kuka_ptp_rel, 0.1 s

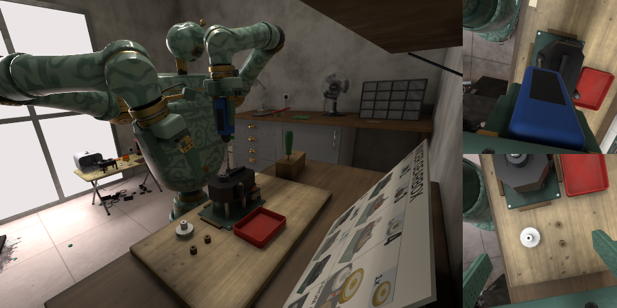R joints 124 53 -110 100 150 -94 148, 477 -230 225, -7 33 -94, 98 20 0, 110. L joints 139 7 -104 98 157 -93 31, 378 -30 288, 0 0 -100, 98 20 0, 42. Torso joints 310. Base. Camera 893 -401 390, -76 57 -31, 62 79 -6

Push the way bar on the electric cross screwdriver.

L: GRIP(31.9)
